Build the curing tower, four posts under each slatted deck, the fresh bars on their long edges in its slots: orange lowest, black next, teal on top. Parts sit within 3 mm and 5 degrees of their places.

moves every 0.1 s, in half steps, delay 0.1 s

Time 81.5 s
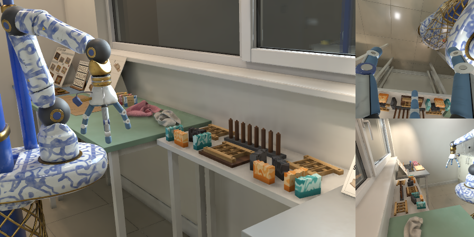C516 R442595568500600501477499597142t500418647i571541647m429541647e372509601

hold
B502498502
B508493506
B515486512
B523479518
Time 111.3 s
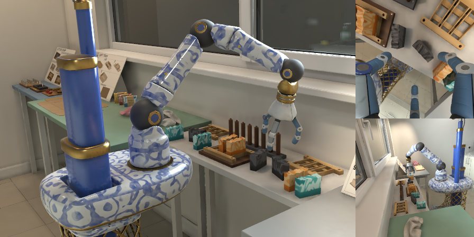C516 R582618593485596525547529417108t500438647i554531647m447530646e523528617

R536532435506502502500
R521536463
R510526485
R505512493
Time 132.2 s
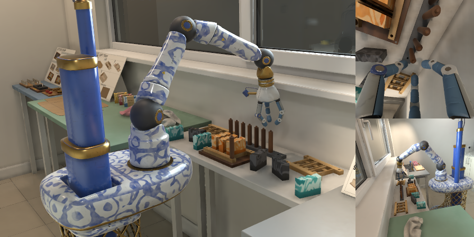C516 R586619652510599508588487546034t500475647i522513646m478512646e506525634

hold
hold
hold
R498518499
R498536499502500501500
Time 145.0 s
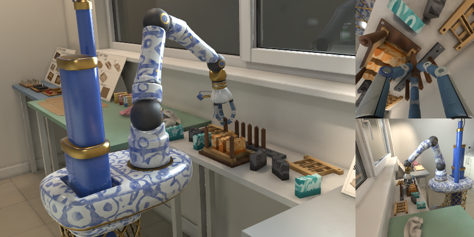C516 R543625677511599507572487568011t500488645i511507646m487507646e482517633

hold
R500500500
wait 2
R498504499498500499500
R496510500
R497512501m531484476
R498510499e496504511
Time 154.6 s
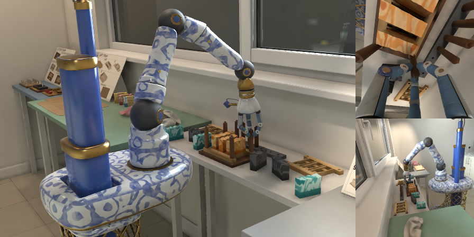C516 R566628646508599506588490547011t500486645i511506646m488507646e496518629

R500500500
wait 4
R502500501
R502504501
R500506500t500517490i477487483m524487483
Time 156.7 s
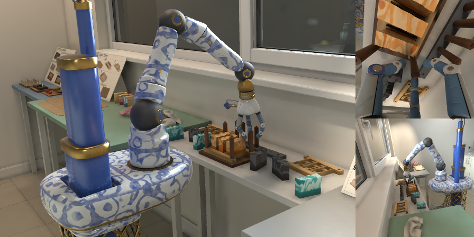C516 R566630646508599506588490547043t500470646i526515646m474515646e497519629

R503448497
R520432482499502502500
R540432464t500497500i503502500m497502500
R565460442498502506500t500491500i508505500m493504500
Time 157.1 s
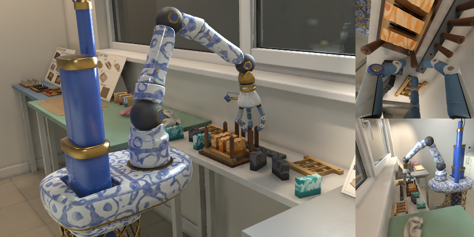C516 R567622646509599506588490547044t500470647i526515646m474515646e494516626

R582494427496500505500t500486500i512507500m488507500
R590520421496500505500t500483500i515509500m485509500e582542516
R589530421496500505500t500487500i512507500m488507500
R586538422496502505500t500492500m492505500
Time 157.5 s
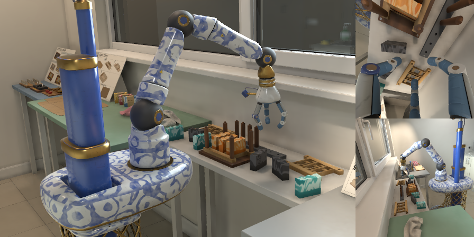C516 R584617631505600504588494547068t500457647i536521646m464521647e506521626

R585544424494502504500
R581550428495500502500
R575556434497500501500
R553556452
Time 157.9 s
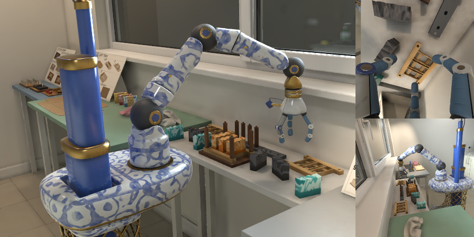C516 R602626615500600501589500546085t500450647i544525646m456525647e526534624

R530552473498500499500
R512534490
R505516498
R501504498
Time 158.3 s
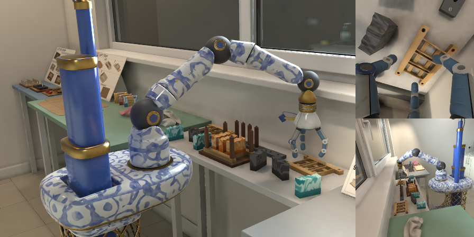C516 R610636608499600500589501546085t500449647i544525646m456525647e536543621

hold
hold
R500500500
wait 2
R501520503502502501500
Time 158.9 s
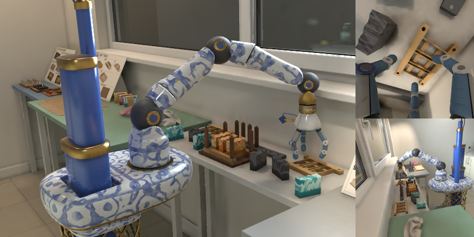C516 R610637608500600500589500546085t500449647i544525646m456525647e536543621

R502538505504502501500e516524504
R503546503
R502546501
R500538500
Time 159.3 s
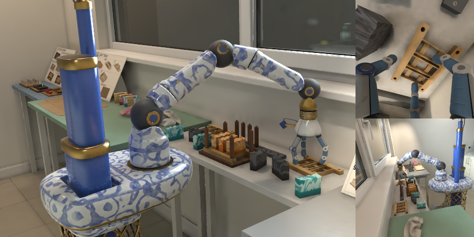C516 R610642609499600501589500545085t500449647i544525646m456525647e538547621

R500530500t500503500i497499500m502498500
R497520501t500508500i493496500m507496500
R500512500t500512500i490494500m510494500
Rt500512500i490494500m510494500
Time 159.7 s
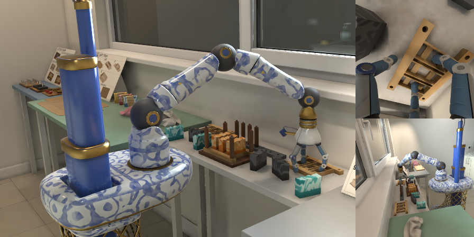C516 R610650609499600501589500545081t500452647i542524646m458524647e540550622

Rt500511500i490494500m510494500
Rt500507498i490495498m510495498
Rt500514495i478488492m522488492
Rt500522491i469483486m532483486
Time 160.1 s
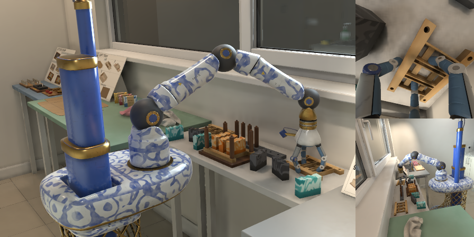C516 R610651609499600501589500545065t500462647i536520647m464520647e540551622

Rm531484487
Rt500521493i470485488
hold
hold
R497474501m530485488
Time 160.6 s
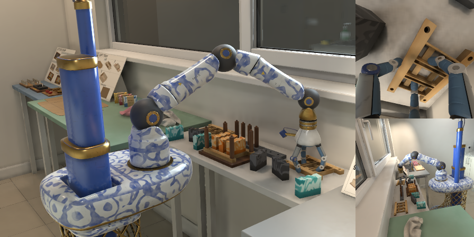C516 R611651609499600501589500545062t500463646i535519646m465519646e540551622

R495446502
R480418512500498500500
R465406525
R444404540499496502500i469486488m531485488
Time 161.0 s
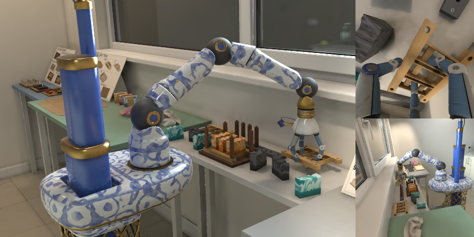C516 R608638610499600501589500546062t500463646i535519646m465519646e536544622

R427414551499494502500e420432523
R417426560499494502500e412434522
R411436564499494502500e409436514
R406446567501494503500e408442505
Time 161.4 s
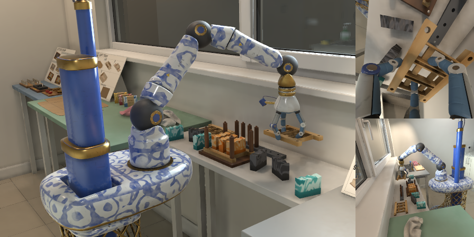C516 R594623620499600501587500549062t500463646i534519646m465519646e520529625

R402454570501494503500
R400458571499494502500t500520494m531486488
R400462571499494502500
R399468573499494502500
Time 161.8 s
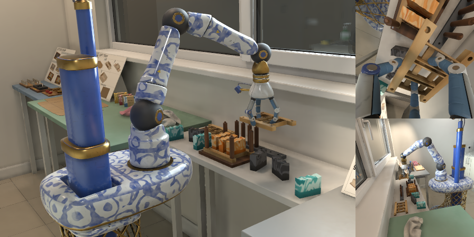C516 R571611635500600501585500553062t500463646i534519646m465520646e500518624

R398476574499494502500
R400492571
R409512564501496503500i469487487m532487487
R440532543
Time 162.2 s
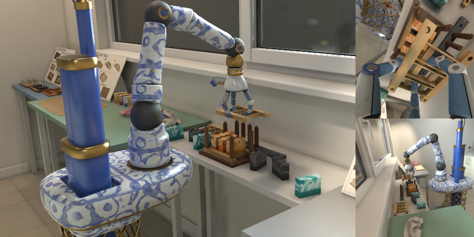C516 R550608650500600500583500556062t500463646i535519646m465520646e485511617

R473542520
R493534506
R497516501
R498504499
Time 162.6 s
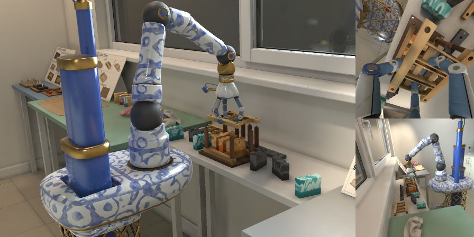C516 R544615654499600500582501557062t500464646i535520646m465521646e484511619

R500500500t500518494i467487487
hold
hold
R500500500
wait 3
R483508489501500498500
R469514481501500496500
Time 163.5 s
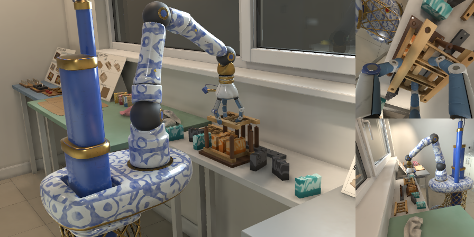C516 R544616654499600501582501557062t500464646i535520646m465521646e484511619

R471514480
R485512490
R493512495
R496512499
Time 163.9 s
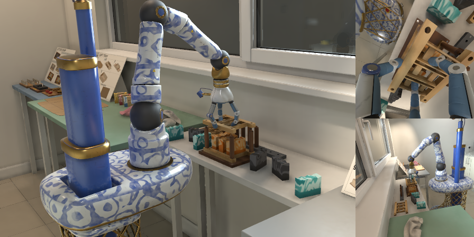C516 R539619651500600501582499557062t500464646i535520646m465521646e482510615

R500510500
R502508501t500517495i467488486
R500506500
R500504500
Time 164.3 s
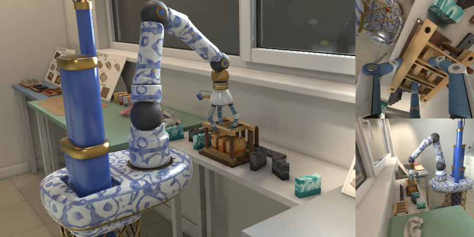C516 R539621651500600501582499557062t500464646i535520646m465521646e482510616

R500502500
hold
Rm533488487
hold
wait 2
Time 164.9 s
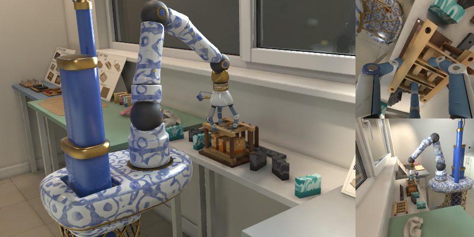C516 R538622651500600501582499557062t500464646i534521646m465520646e482510617

R501500498
R501502498
R500504500t500512497i476489492m525489492
R500504500t500504499i491497498m509497498
Rt500499500i500501500m499500500
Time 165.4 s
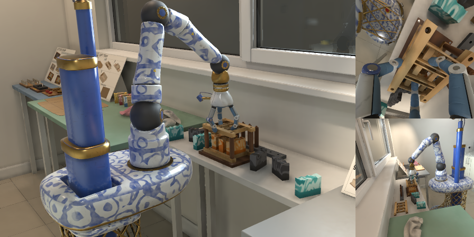C516 R539623650500600501582499557063t500463646i535520646m465521646e483510617

Rt500499500i501501500m499501500
Rt500498500i501501500m499501500
Rt500498500i501501500m499501500
Rt500493500i504503500m496503500
Rt500490500i508505500m492505500
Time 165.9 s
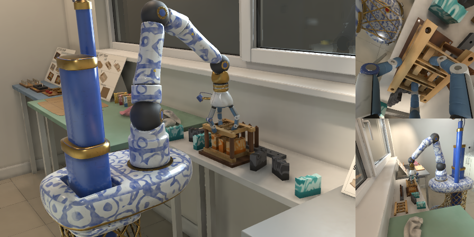C516 R539623650500600501582499557068t500461646i537522646m462522646e483510617

Ri508504500m493504500
Rt500494501i504501500m497501500
hold
hold
R500496500
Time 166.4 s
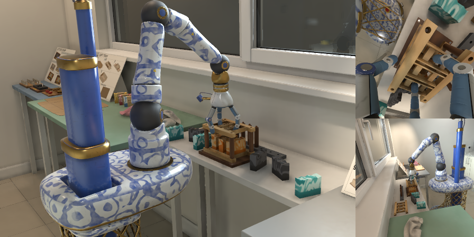C516 R539623650500600501582499557085t500451646i544526646m456526646e483511617

R500474500
R505452493
R525452463500504500500
R550466431498510499500t500497500i502501500m498501500e505496481
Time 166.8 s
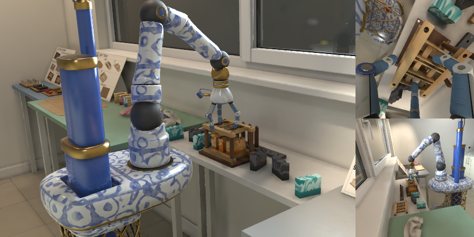C516 R539617650501600501582499557085t500450647i544525646m456525646e482509613

R566486412497516501500t500491500i507504500m493504500
R571500405497518501500t500488500i510506500m490506500
R572512403498520499500i508505500
R572516401498520499500
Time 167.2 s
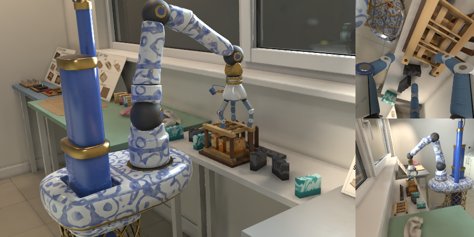C516 R552613633500600501587500549098t500443647i549528647m451528647e485509612

R572520403498520499500
R572524403498520499500
R568532406498518499500e576534525
R563540415498516499500
